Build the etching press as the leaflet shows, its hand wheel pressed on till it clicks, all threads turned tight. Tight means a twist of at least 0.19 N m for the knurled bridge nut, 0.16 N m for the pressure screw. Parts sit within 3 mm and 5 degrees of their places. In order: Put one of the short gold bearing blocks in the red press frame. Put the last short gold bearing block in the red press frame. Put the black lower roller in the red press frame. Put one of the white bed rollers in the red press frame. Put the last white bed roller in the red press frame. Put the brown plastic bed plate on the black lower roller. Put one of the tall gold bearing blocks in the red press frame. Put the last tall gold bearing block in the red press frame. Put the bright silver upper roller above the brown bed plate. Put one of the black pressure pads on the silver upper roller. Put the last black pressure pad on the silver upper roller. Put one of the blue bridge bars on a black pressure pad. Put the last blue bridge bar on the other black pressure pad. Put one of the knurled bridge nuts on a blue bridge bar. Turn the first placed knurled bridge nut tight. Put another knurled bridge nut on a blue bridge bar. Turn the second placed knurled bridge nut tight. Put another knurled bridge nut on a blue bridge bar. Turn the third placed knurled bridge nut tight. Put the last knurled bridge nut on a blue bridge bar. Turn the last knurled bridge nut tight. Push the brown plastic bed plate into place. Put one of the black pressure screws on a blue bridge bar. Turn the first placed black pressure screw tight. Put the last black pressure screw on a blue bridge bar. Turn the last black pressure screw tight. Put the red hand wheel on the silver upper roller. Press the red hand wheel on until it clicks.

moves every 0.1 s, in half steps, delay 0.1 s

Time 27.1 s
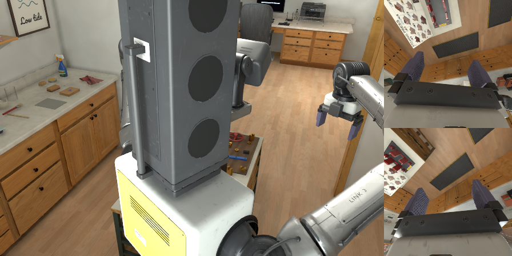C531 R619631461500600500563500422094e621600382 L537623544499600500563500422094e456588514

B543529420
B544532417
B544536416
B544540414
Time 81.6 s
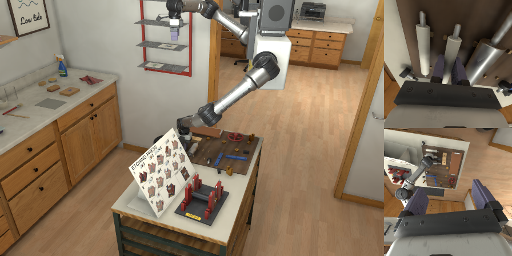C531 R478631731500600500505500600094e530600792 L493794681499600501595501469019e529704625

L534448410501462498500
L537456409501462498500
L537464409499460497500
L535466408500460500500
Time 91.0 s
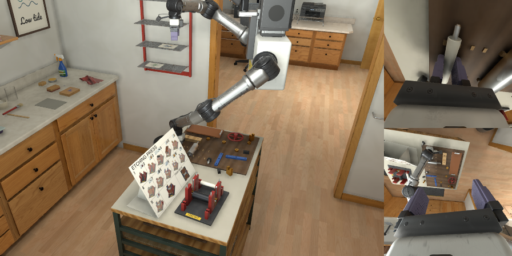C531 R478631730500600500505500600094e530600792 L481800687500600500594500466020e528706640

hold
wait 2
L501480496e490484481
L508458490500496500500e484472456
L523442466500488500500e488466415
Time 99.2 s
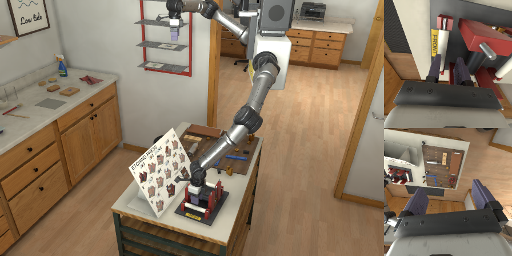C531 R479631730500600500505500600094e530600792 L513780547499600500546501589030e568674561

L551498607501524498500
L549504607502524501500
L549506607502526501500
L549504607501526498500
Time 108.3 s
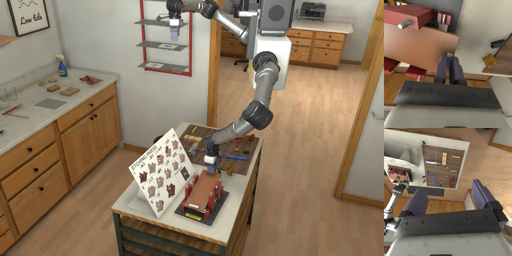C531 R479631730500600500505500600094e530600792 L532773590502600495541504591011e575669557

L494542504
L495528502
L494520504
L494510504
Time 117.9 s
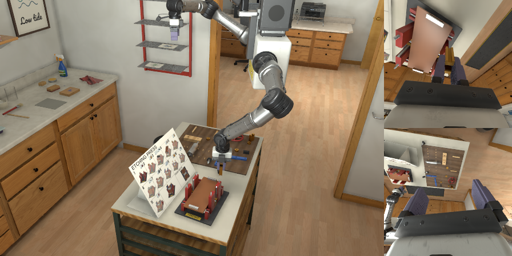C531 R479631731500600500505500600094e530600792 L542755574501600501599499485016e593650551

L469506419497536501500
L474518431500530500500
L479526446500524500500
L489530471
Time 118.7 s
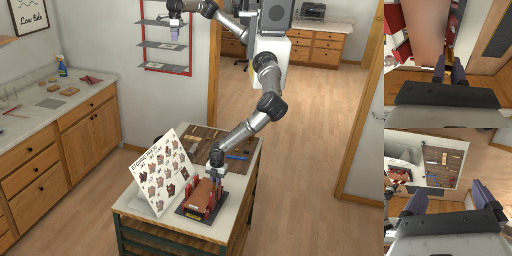C531 R479631731500600500505500600094e530600792 L535762556501600500591499458016e589655551

hold
L499502502502500501500
L499506504
L499510502502500501500
L500510500
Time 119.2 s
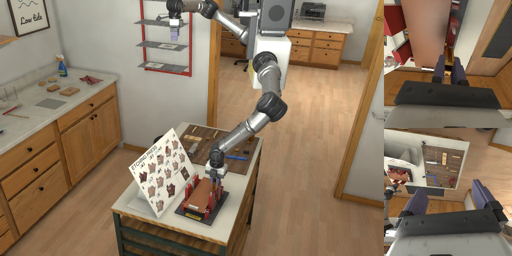C531 R479631730500600500505500600094e530600792 L535763557500600501591500458016e588655552

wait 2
L502504501
L502502501
L503500499
L504502499
L504504499
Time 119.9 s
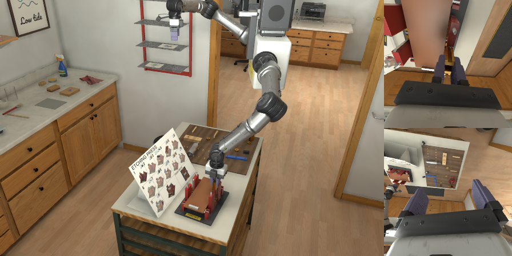C531 R478631731500600500505500600094e530600792 L535763556500600501591500458016e588655552

L503506499
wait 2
L504504499
L504502499
L505500498
L505502498
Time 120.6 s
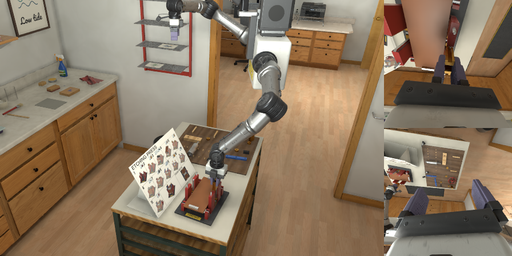C531 R478631730500600500505500600094e530600792 L535763556500600501591501458016e588655552

L503502499
L503504499
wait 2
L500504500
L500502500
L497502501
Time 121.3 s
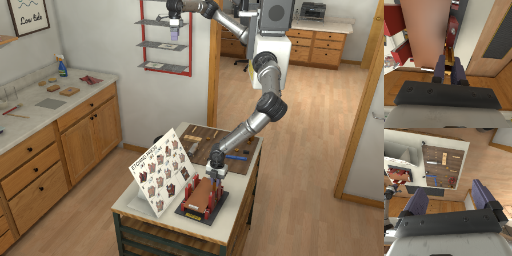C531 R478631730500600500505500600094e530600792 L536764556500600501591500458016e588655552

L496500501
hold
L496500499
L499502497
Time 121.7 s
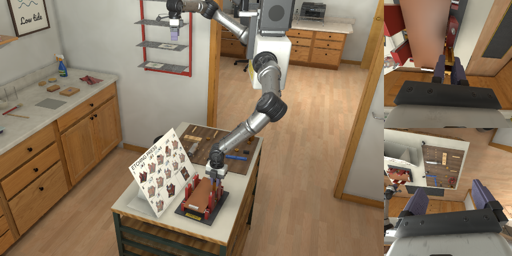C531 R479631730500600500505500600094e530600792 L536764556501600501591500458016e588655552

L500502500
L499502502
hold
L497502503
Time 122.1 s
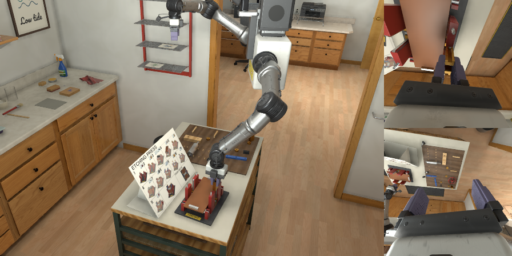C531 R478631730500600500505500600094e530600792 L536764556500600501591500458016e588655552

L495502502
L496502501
L496502499
L499500497
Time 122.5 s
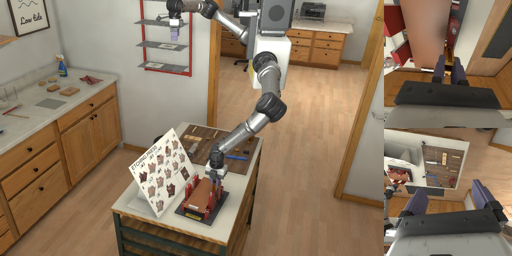C531 R479631731500600500505500600094e530600792 L535764556501600501591500458016e588656552

L500500500
hold
hold
hold
L499512502
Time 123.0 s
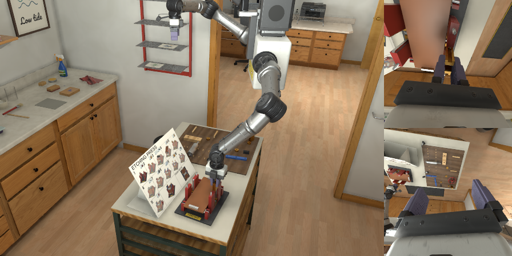C531 R479631731500600500505500600094e530600792 L535764556500600501591500458016e588656552

L499526502
L501532503
L499530502
L499524502
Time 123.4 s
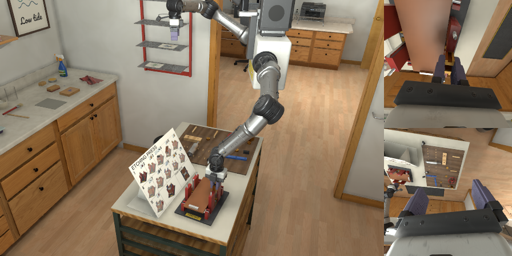C531 R479631730500600500505500600094e530600792 L535770556500600501591500458016e585658552

L499516502
L499508502
hold
hold
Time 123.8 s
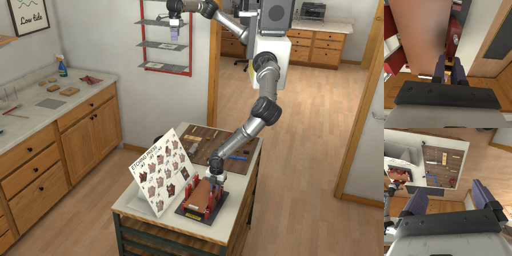C531 R479631730500600500505500600094e530600792 L535773556500600501591500458016e584661553

hold
L500512500e489504502
L500524500
L500530500
L500530500
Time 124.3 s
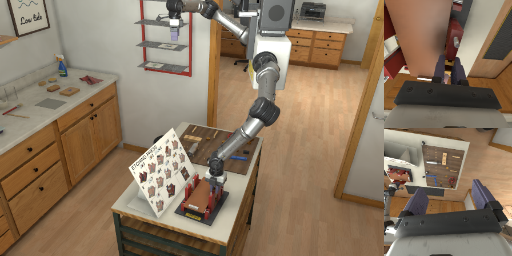C531 R479631731500600500505500600094e530601792 L535776556500600501591500458016e582662554

L500528500
L500522500
hold
L500502500
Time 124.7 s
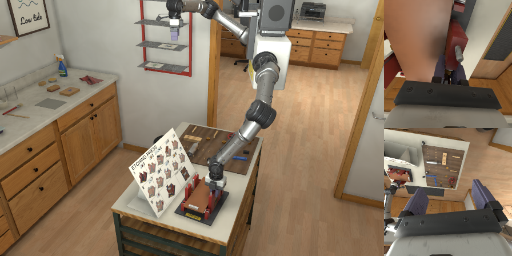C531 R479631730500600500505500600094e530600792 L535782556500600501591500458016e579666555

hold
hold
L500500500500500500510
hold
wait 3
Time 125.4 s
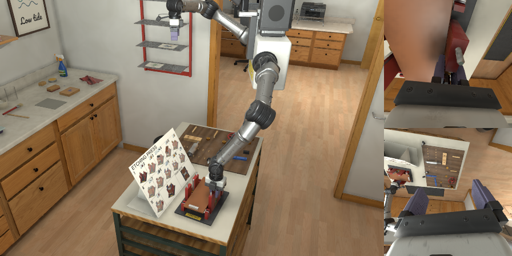C531 R479631730500600500505500600094e530600792 L535782556500600501591500458021e578667555

hold
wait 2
L500478500
L501456503500500500510
L507434515
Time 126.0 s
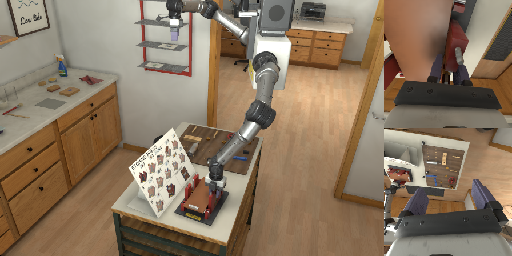C531 R479631731500600500505500600094e530600792 L535780557500600501591500458026e579666555

L518428538500502500500
L531450566501506498500
L541482593501508498500
L548504609502508501500
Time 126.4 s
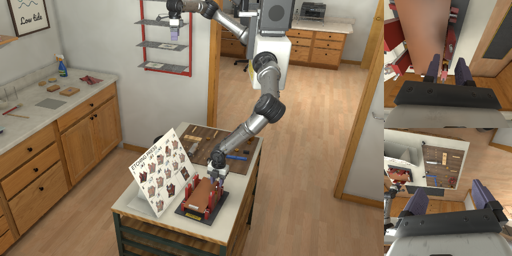C531 R478631730500600500505500600094e530600792 L539767564500600500590500456036e587657552

L549508607502508501500
L549508607500508500500
L548508609500508500500
L549508607501508498500
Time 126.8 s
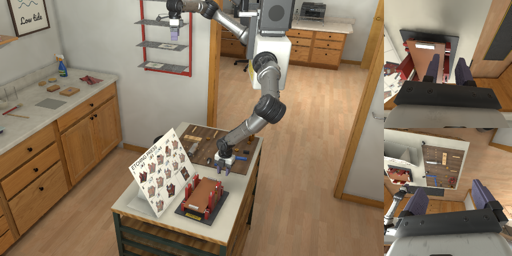C531 R478631730500600500505500600094e530600792 L549768586500600500587500451036e587659552

L547508606501508498500e468538512
L547508606502508501500e464546517
L547508606502508501500
L550510605500508500500
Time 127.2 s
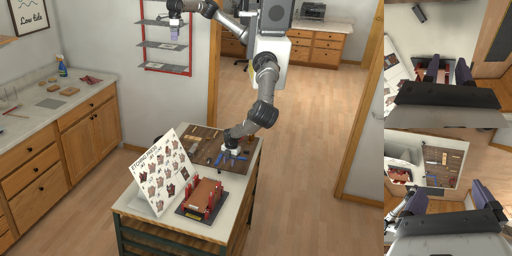C531 R478631730500600500505500600094e530600792 L559770609500600501584500446036e581667555

L549508607500508500500
L549508607500508500500
L547508606500508500500
L547508606501508498500
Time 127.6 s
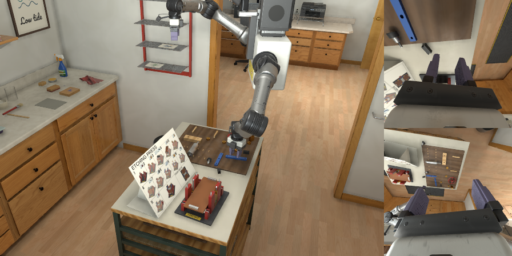C531 R479631730500600500505500600094e530600792 L569772632500600500581500441036e573683562

L547508606501508498500e466592573
L548508604500508500500e470592583
L547508606500508500500
L550508605500508500500
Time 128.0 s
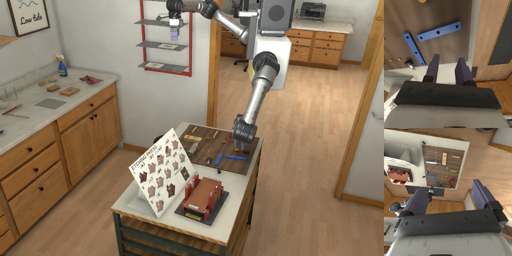C531 R478631730500600500505500600094e530600792 L579773654500600500577500436036e566703577

L547508606500508500500
L549508607500508500500
L549508607500508500500
L550506605500508500500
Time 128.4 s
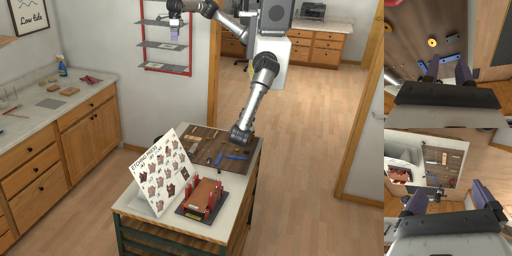C531 R478631730500600500505500600094e530600792 L589775677500600500573500432036e566721599

L548506604500508500500e512552615
L547508606500508500500
L546512603500508500500
L542518591500506500500
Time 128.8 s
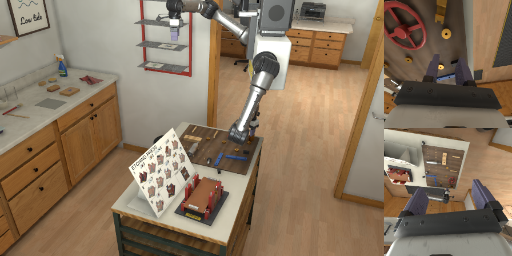C531 R478631730500600500505500600094e530600792 L599777699500600500569500427036e569733624

L533526575500506500500
L520530545
L509528516
L501518498
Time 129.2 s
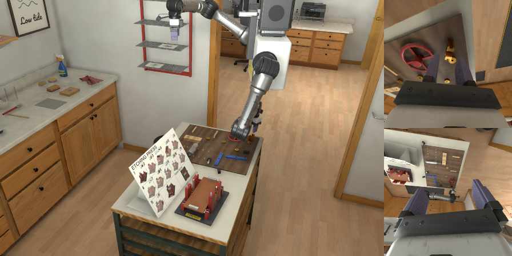C531 R479631731500600500505500600094e530600792 L606782715500600500566500425036e574737640

hold
hold
hold
L501510498
L502522494501502498500
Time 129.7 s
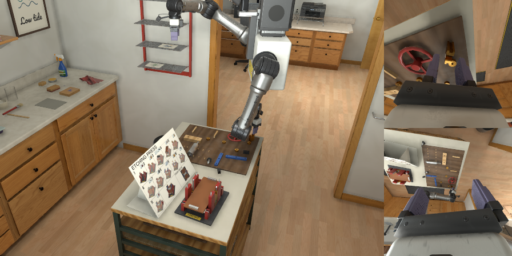C531 R479631730500600500505500600094e530600792 L607784715500600500566500425036e575737640

L502528494
L501530498
L499528502
L500524500
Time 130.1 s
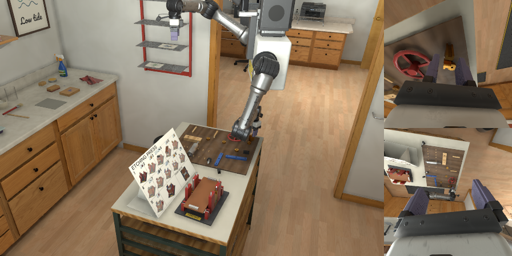C531 R478631730500600500505500600094e530600792 L607790714501600500565500424036e575737639

hold
L502504501
hold
L500500500500500500464
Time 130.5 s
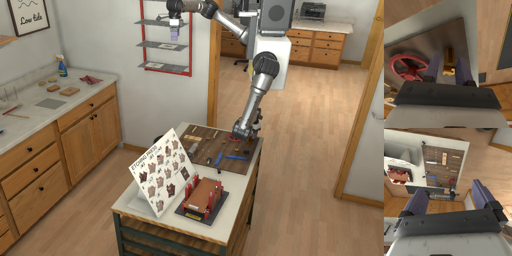C531 R478631730500600500505500600094e530600792 L607793714501600500565500424036e576737639

hold
hold
hold
hold
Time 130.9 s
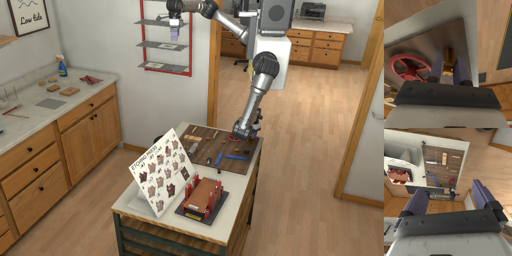C531 R479631730500600500505500600094e530600792 L607793714501600500565500424022e576737639

hold
hold
hold
L499480497
L493458489
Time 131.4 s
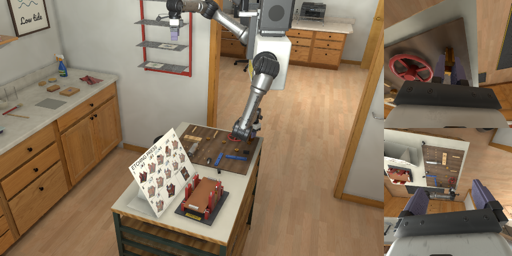C531 R479631730500600500505500600094e530600792 L607793714501600500565500424016e576737639

L475444463500496500500
L455444437499494502500
L442450418499492502500
L438456412500492500500e455462407
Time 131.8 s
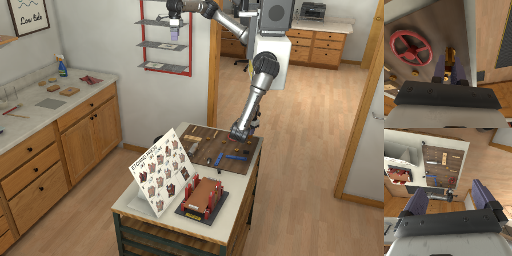C531 R478631730500600500505500600094e530600792 L600781705500600500567500426016e572735631

L437462409500492500500
L436464411500494500500
L439464410498494499500
L437464409498492499500
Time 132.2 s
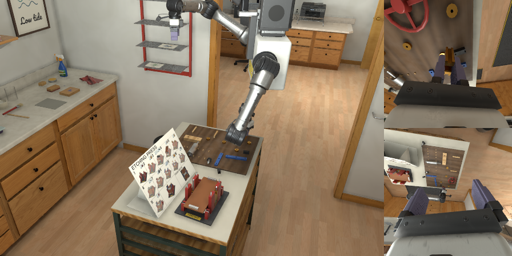C531 R479631730500600500505500600094e530600792 L587773686500600501571500430016e563726611

L437468409500492500500
L435470409500492500500
L435470409500492500500
L435472409499492502500
